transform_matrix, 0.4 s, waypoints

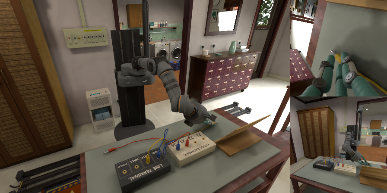R 612 403 33, -20 76 -61, 91 -8 -40, 15. Base. Camera 1175 -50 521, -89 13 -44, 17 98 -4
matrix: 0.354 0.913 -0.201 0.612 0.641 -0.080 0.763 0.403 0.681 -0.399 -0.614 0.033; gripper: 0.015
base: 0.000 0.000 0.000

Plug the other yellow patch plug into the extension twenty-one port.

matrix: 0.009 0.991 -0.133 0.613 0.838 0.065 0.541 0.389 0.545 -0.117 -0.830 0.107; gripper: 0.000
